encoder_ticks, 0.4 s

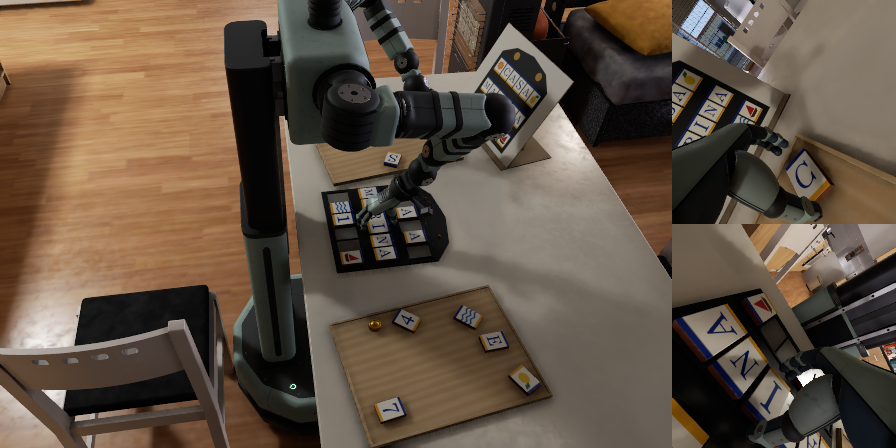R joints 84 -5 33 104 23 -18 -171, 181 -39 25, -1 11 -99, -100 -3 1, 65, tips 13 1 105, 20 79 106, 5 78 105, -8 34 55. L joints 62 61 68 109 6 38 -83, 426 242 45, -1 0 -100, -98 19 1, 67, tips 13 0 105, 20 -79 105, 5 -79 105, -8 -34 56. Torso joints 823. Base. Camera -74 -1090 1170, 9 68 -73, 99 -13 0
3001,1994,2422,3235,2306,1848,102,65,13,1,105,20,79,106,5,78,105,-8,34,55,2752,2741,2821,3286,2118,2484,1099,67,13,0,105,20,-79,105,5,-79,105,-8,-34,56,823,0,0,2048

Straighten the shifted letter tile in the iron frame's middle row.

2999,1993,2421,3232,2304,1849,102,54,13,8,105,20,73,106,5,71,105,-8,34,55,2752,2742,2821,3287,2118,2484,1099,67,13,1,105,20,-79,105,5,-79,105,-8,-34,56,823,0,0,2048
